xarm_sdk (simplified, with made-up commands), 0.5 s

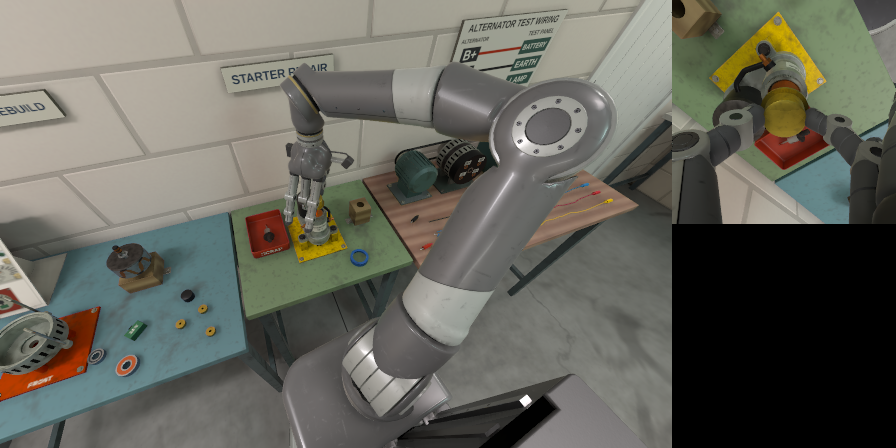R 500 -60 222, 0 0 -100, -67 74 0, 34, tips 0 -29 175, 30 107 171, 0 28 178, -30 99 175. Camera 9 122 722, 58 -29 -76, -45 -89 0
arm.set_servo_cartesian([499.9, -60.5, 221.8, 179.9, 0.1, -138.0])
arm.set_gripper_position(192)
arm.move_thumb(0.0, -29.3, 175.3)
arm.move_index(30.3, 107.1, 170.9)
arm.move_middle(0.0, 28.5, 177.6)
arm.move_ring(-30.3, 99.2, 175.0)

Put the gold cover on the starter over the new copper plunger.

arm.set_servo_cartesian([500.3, -61.2, 199.0, 180.0, 0.1, -138.0])
arm.set_gripper_position(111)
arm.move_thumb(0.0, -8.8, 168.6)
arm.move_index(30.3, 108.2, 170.4)
arm.move_middle(0.0, -4.5, 164.6)
arm.move_ring(-30.3, 99.0, 175.1)
